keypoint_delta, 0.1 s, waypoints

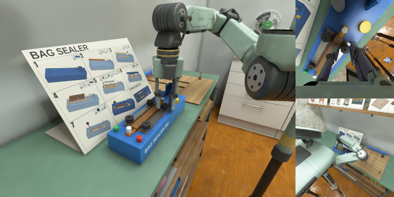R 58 233 437, 0 100 0, 100 0 6, 31. Base. Camera 323, 0 45 89, 100 0 0

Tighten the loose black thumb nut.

R501500499514499466484499533 B500500500
